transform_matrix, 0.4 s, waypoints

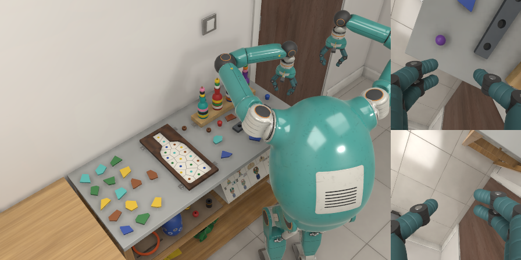R 477 -242 253, 0 0 -100, 48 88 1, 45, tips 0 -32 145, 12 30 146, -12 31 146. L 435 -1 161, 1 0 -100, 56 83 0, 44, tips 0 31 145, 12 -30 146, -12 -30 146. Base. Camera -985 605 1434, 69 -8 -71, -16 -99 -4
right matrix: -0.875 0.483 0.003 0.477 0.483 0.875 0.004 -0.242 -0.001 0.006 -1.000 0.253; gripper: 0.045; thumb: 0.000 -0.032 0.145; index: 0.012 0.030 0.146; middle: -0.012 0.031 0.146
left matrix: -0.831 0.556 0.008 0.435 0.556 0.831 0.000 -0.001 -0.007 0.005 -1.000 0.161; gripper: 0.044; thumb: 0.000 0.031 0.145; index: 0.012 -0.030 0.146; middle: -0.012 -0.030 0.146
base: 0.000 0.000 0.000

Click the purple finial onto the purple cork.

right matrix: -0.875 0.483 0.003 0.477 0.483 0.875 0.005 -0.242 -0.001 0.006 -1.000 0.253; gripper: 0.046; index: 0.012 0.031 0.146; middle: -0.012 0.030 0.146
left matrix: -0.788 0.616 0.002 0.405 0.616 0.788 0.002 -0.025 0.000 0.003 -1.000 0.079; gripper: 0.045
